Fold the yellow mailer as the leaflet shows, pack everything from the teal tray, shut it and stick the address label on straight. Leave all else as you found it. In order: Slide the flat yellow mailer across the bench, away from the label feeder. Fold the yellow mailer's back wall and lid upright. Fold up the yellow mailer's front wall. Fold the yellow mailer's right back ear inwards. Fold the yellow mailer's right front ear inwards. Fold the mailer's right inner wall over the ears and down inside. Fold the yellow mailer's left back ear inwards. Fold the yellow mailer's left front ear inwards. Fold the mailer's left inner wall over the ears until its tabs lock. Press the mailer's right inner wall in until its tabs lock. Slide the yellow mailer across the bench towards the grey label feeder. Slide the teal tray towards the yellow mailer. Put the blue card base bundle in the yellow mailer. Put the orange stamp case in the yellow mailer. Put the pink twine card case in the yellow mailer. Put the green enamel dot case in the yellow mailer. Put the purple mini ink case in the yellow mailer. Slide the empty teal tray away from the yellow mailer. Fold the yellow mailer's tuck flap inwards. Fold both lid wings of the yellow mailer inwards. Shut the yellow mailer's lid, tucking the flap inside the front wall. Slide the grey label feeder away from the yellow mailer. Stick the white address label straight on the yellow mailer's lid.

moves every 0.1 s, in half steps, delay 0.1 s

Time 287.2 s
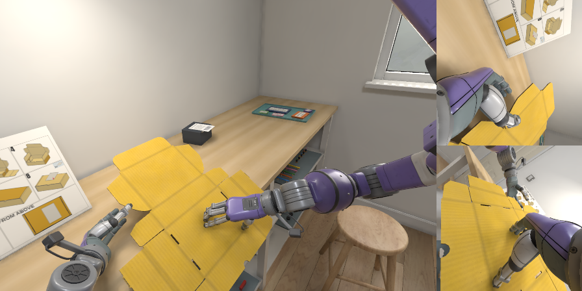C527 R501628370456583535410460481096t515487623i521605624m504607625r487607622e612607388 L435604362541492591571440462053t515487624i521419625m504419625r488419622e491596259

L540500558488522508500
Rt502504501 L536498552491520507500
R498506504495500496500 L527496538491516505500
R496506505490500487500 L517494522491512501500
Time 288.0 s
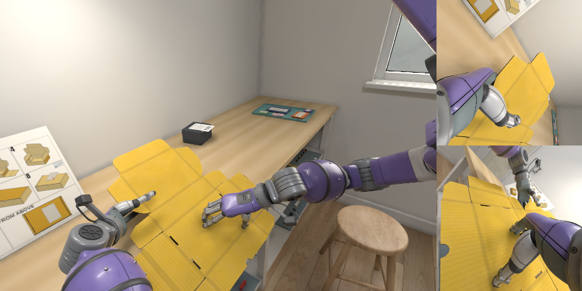C527 R500627371469592524405472485096t516488623i521605624m504606625r487607622e608603391 L446604374561506579568445451053t515487624i521419625m504419625r488419622e489590272

R492510508474500465500t501504501 L507514494507516525500
R492512508474500463500t501504501m500498502 L509516493507514525500
R495514507476500464500t500503501 L515516489505518528500i500504500
R496516505480500470500t500503501 L521514481502524536500
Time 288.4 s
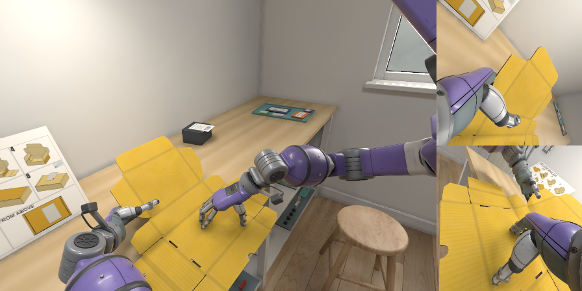C527 R499627371490599507401491488096t517490623i521605624m505605625r487607622e599596395 L448607372568513572570460441054t515487624i521417626m504419625r488419622e489591274

R498516504486500477500 L527510477502528542500
R502516501493500486500m499499501 L531508474502524546500i500505500
Rt499502500 L533510473505520550500
Rt499497499m499500501 L534518471506514553500i500505499e510526441
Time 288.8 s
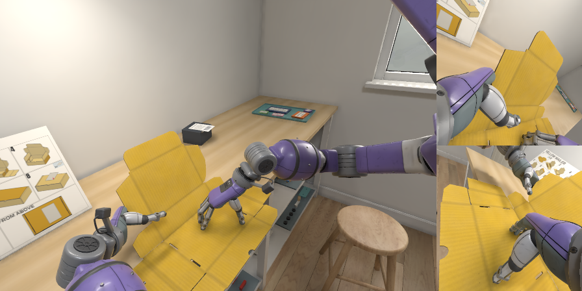C527 R499627372499600498401499488096t516492624i521605624m504605625r487607622e594594395 L454610366572534560568483428053t515487624i521418626m504419625r488419622e490593270

Rt499496499 L537530474507510551500i500505499e515530439
Rt499496499 L538542481506506548500
L540546493502502546500
Rm500501501 L536536502499500548500
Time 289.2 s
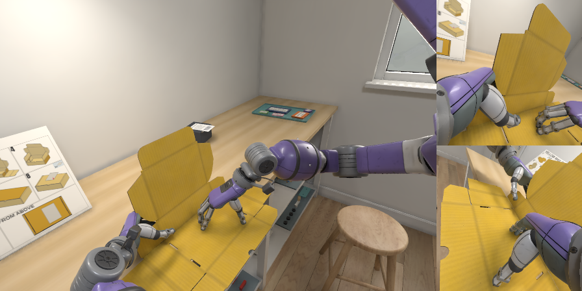C527 R499627371498600499401498488096t515488623i521605624m504605625r487607622e594594395 L461617361556558559564514425052t515487624i521421625m504419625r488419622e494601256

Rm500501501 L537530509494500550500i500503500
L537524516490500548500
L533518514493500538500i500502501
Rm501502501 L519510510496500520500
